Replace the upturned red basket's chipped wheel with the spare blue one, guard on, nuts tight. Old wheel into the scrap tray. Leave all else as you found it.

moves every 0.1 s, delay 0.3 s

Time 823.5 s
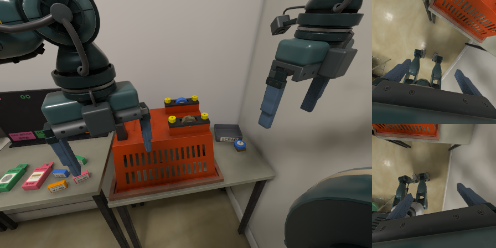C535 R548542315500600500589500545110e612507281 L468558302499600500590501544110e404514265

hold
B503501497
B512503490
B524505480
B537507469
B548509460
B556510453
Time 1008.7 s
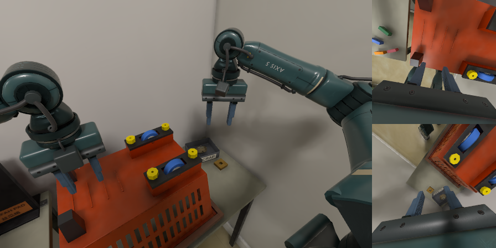C535 R525571353500600500400500505050e590542323 L447579305500600500583500555042e389535259

done
